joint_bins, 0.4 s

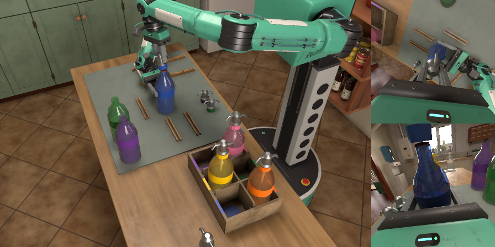R joints 83 37 -123 82 30 58 -139, 602 -70 120, -6 100 1, 100 6 1, 78. L joints 104 -4 -101 67 -74 98 85, 601 -91 263, -6 22 -97, 28 -93 -23, 27. Torso joints 702. Base. Camera 979 984 1055, -28 -64 -71, -91 42 -2

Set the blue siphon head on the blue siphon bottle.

128 128 128 128 128 128 128 157 127 132 127 135 126 125 130 0 128 128 128 128
